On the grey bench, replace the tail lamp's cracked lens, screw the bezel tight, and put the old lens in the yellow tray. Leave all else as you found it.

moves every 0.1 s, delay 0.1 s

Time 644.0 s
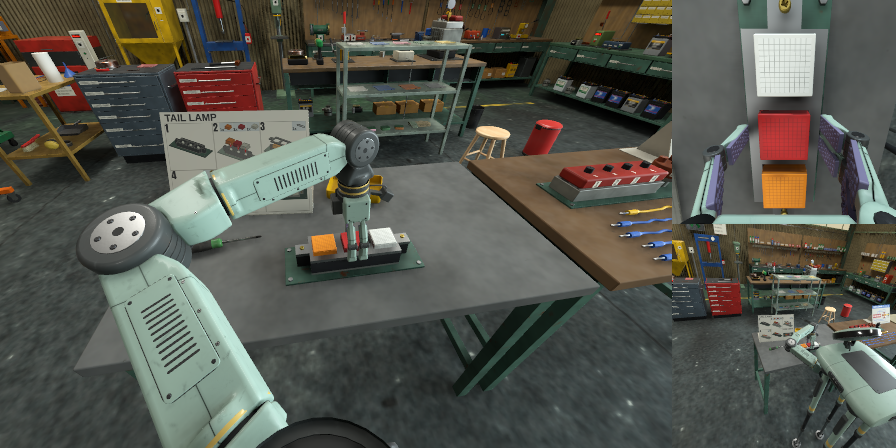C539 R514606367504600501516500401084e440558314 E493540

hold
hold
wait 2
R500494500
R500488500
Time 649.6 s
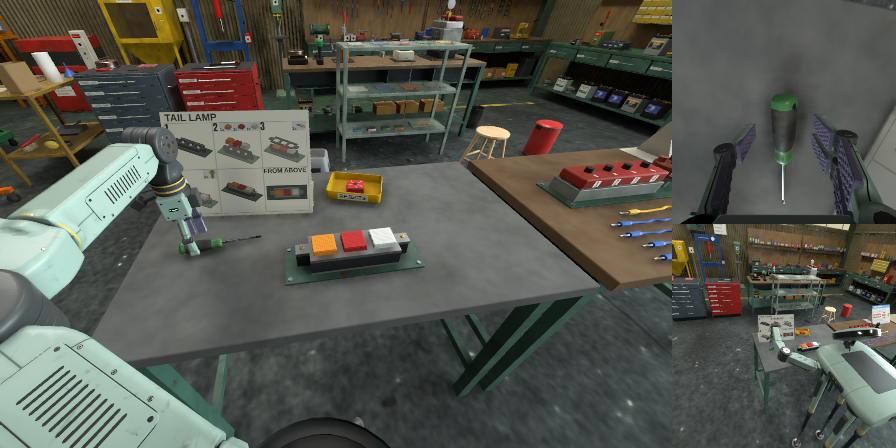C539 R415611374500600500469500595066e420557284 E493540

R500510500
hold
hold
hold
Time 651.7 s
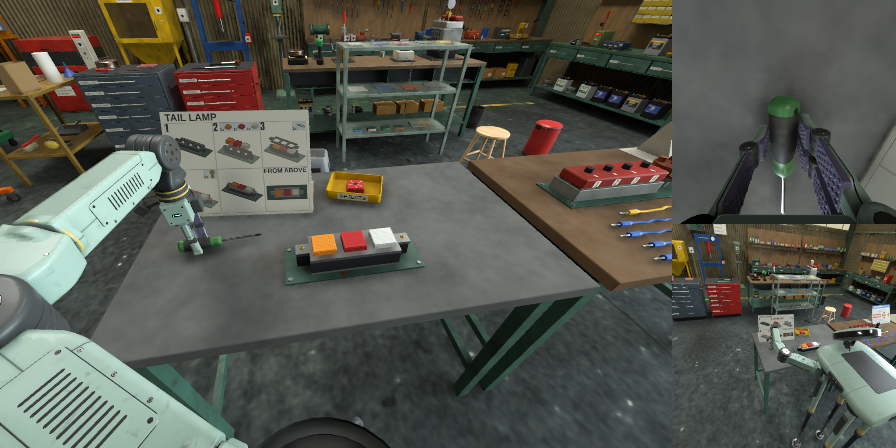C539 R415613374500600500469500595033e420558284 E493540

R513471497509511506500e495488479
R520470496513516508500
R525470494517521510500
R527470494518523511500
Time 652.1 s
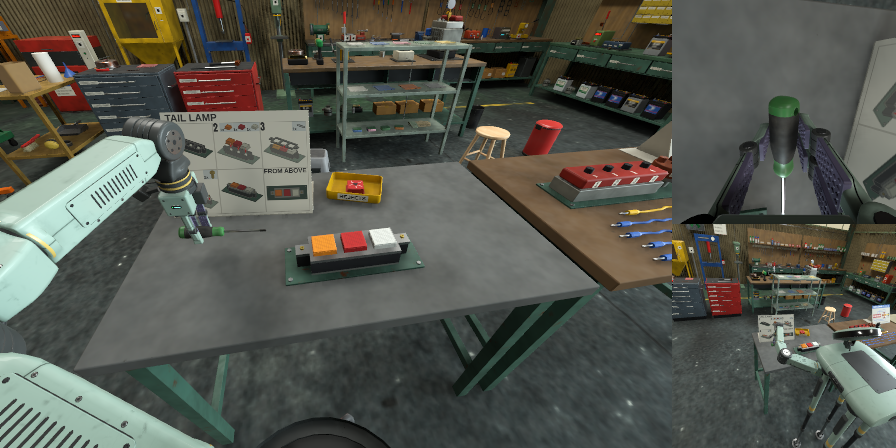C539 R421602373491598515487483598033e418553276 E493540

R529468495519524511500
R529468495519524511500
R528469495519524511500
R528471494519523511500
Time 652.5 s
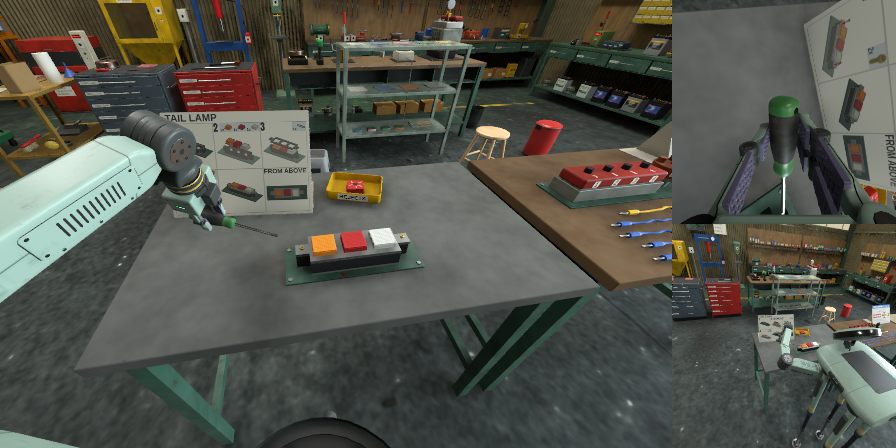C539 R433588371485587546525458587033e416550259 E493540

R527473494519523511500
R528475495519524511500
R527477495519524511500
R527478495519523512500
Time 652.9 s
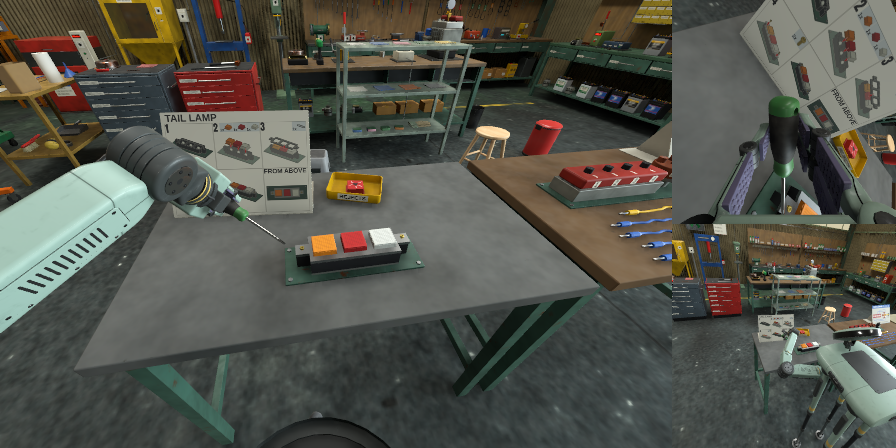C539 R445577368492569572558445559033e414556245 E493540

R528479495520524512500
R527481496519524511500
R527482496519524511500
R527482495519524512500
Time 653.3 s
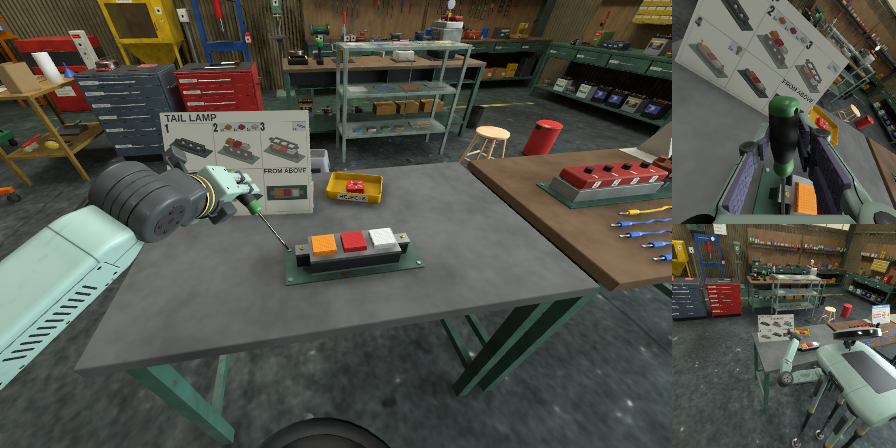C539 R456568366510547588582446519033e413569237 E493540

R528483495520524512500
R528486496520524512500
R527488496520524512500
R527490496519524512500
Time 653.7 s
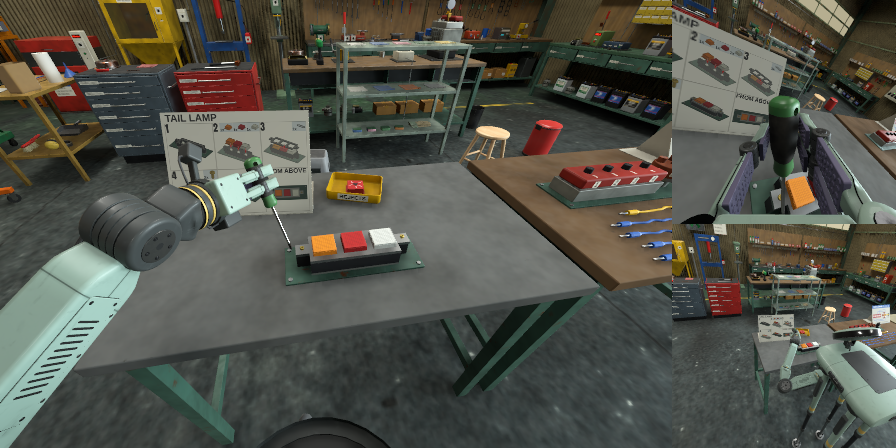C539 R468562364534525591590463476033e413585235 E493540

R527491496519524512500
R526494496519523511500
R523499497516520510500
R519504498513516508500
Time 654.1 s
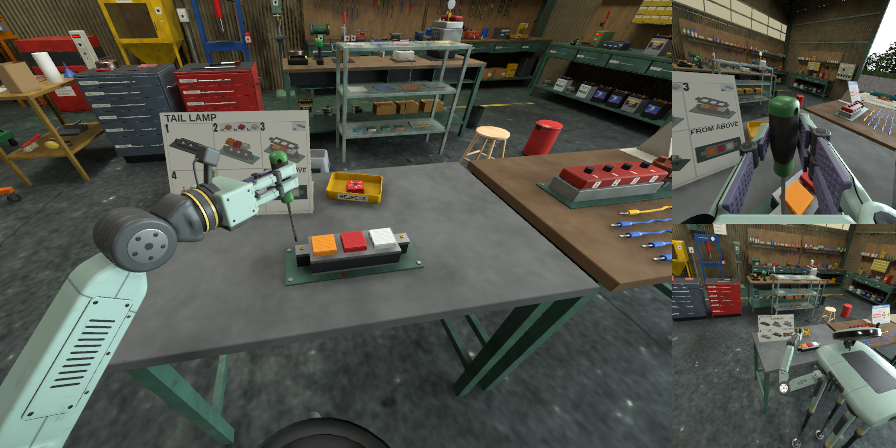C539 R479559362560509579580488441033e415604243 E493540

R512510499508510506500
R506514499504505503500
R502512499
R500509500
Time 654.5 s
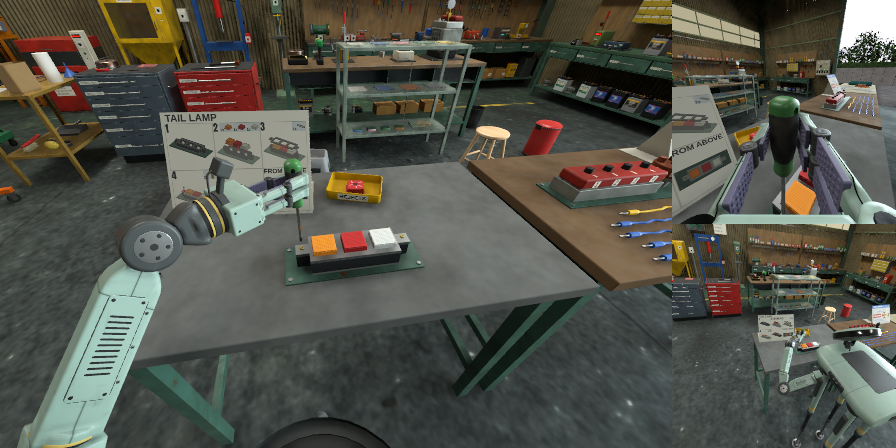C539 R483563361570505572572500430033e419615250 E493540

R500505500
hold
hold
hold
hold
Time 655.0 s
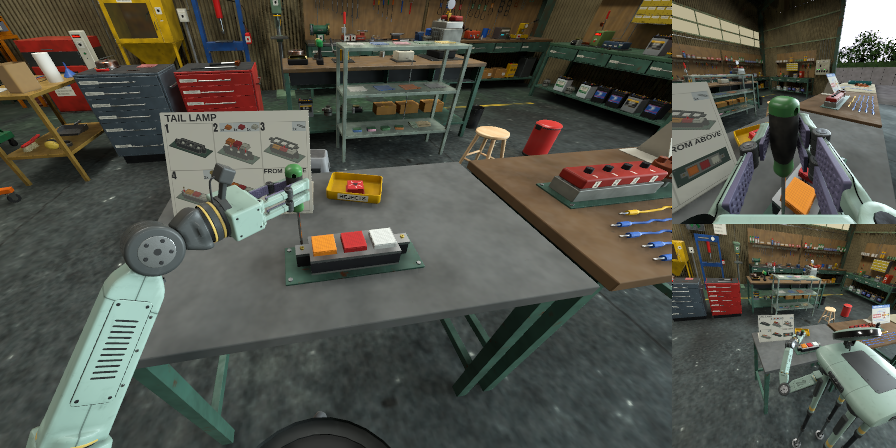C539 R483565361569506572572500430033e420617250 E493540

R500501500
R499502500
R499504500
R500506500499500500500
R500506499498500501500
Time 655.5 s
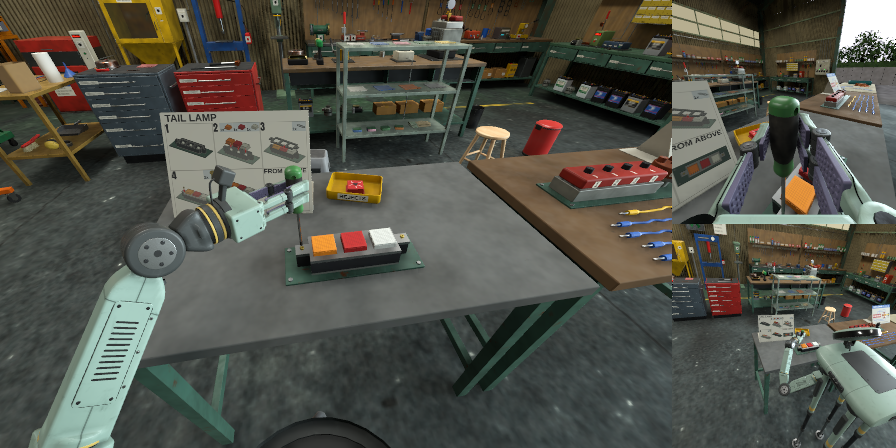C539 R483566362569506572572500430033e421618249 E493540

R500505499497500503500
R500504500492500508500
R501503501485500514500
R501503501481500518500
